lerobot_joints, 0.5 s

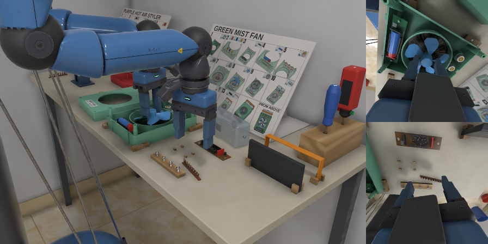R joints -9 -10 99 0 -89 -20, 364 -172 78, 0 -1 -100, 48 -88 0, 74. L joints -29 -9 95 0 -86 148, 340 74 63, 0 0 -100, 87 49 0, 42. Torso joints 805. Base. Camera 55 -814 451, 36 83 -42, 92 -40 0
{"right_j1.pos": -9.0, "right_j2.pos": -10.4, "right_j3.pos": 99.1, "right_j4.pos": -0.3, "right_j5.pos": -88.9, "right_j6.pos": -19.9, "right_grip.pos": 78, "left_j1.pos": -28.6, "left_j2.pos": -8.9, "left_j3.pos": 94.9, "left_j4.pos": 0.0, "left_j5.pos": -85.7, "left_j6.pos": 147.7, "left_grip.pos": 45, "t1.pos": 805.2, "forward.pos": 0.0, "left.pos": 0.0, "turn_left.pos": 0.0}

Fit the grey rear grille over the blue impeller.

{"right_j1.pos": -9.0, "right_j2.pos": -10.4, "right_j3.pos": 99.1, "right_j4.pos": -0.3, "right_j5.pos": -88.8, "right_j6.pos": -19.9, "right_grip.pos": 78, "left_j1.pos": -28.0, "left_j2.pos": -9.4, "left_j3.pos": 100.4, "left_j4.pos": 0.0, "left_j5.pos": -90.8, "left_j6.pos": 143.2, "left_grip.pos": 45, "t1.pos": 805.2, "forward.pos": 0.0, "left.pos": 0.2, "turn_left.pos": 0.0}
